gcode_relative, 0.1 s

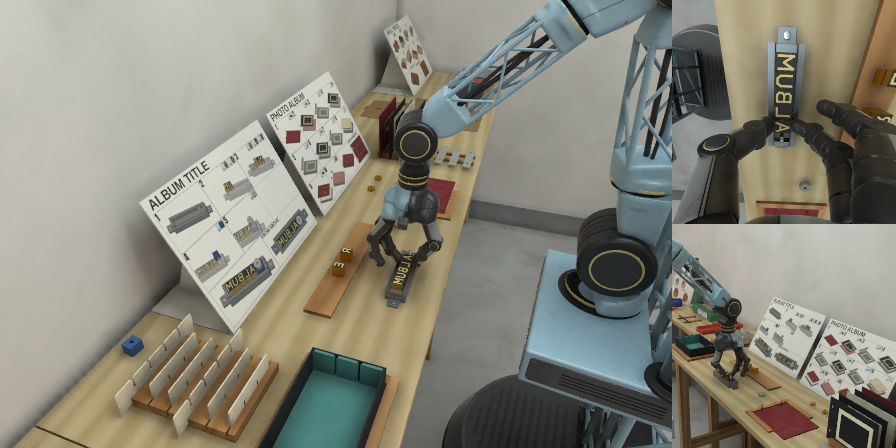R 450 99 50, -1 0 -100, 99 10 -1, 19, tips 0 -24 176, 30 51 178, 0 18 179, -30 51 178. Base. Camera 208 931 681, 38 -75 -54, -90 -44 0

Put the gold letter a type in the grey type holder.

G91 G1 X-0.3 Y0.5 Z-1.8 A0.0 B0.0 C0.0 S4.0
